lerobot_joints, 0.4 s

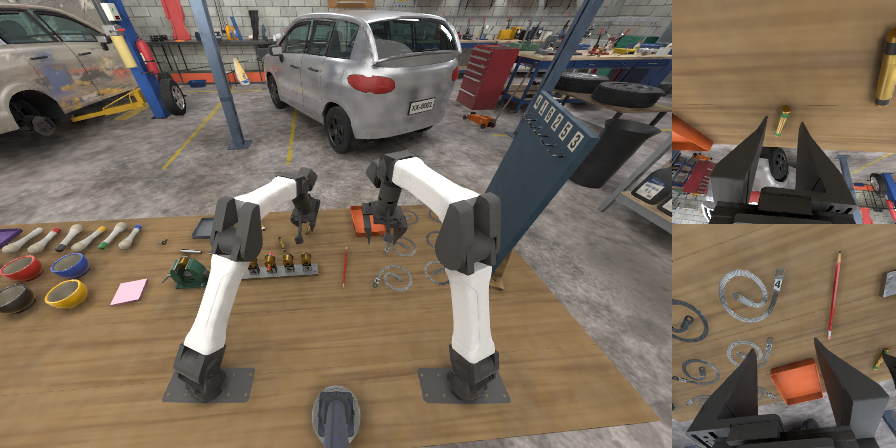R joints 22 31 62 83 89 22, 404 -140 131, 5 4 -100, -1 100 4, 75. L joints 21 50 54 53 94 9, 559 116 34, 40 -7 -91, 19 98 0, 41. Camera -77 0 651, 73 0 -68, 0 -100 0
{"right_j1.pos": 22.0, "right_j2.pos": 31.1, "right_j3.pos": 62.2, "right_j4.pos": 83.2, "right_j5.pos": 89.0, "right_j6.pos": 21.5, "right_grip.pos": 100, "left_j1.pos": 20.8, "left_j2.pos": 49.9, "left_j3.pos": 53.8, "left_j4.pos": 52.7, "left_j5.pos": 94.2, "left_j6.pos": 9.1, "left_grip.pos": 55}

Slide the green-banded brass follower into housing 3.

{"right_j1.pos": 22.0, "right_j2.pos": 31.1, "right_j3.pos": 62.2, "right_j4.pos": 83.2, "right_j5.pos": 89.0, "right_j6.pos": 21.5, "right_grip.pos": 100, "left_j1.pos": 20.8, "left_j2.pos": 50.7, "left_j3.pos": 55.8, "left_j4.pos": 50.4, "left_j5.pos": 94.1, "left_j6.pos": 8.8, "left_grip.pos": 40}
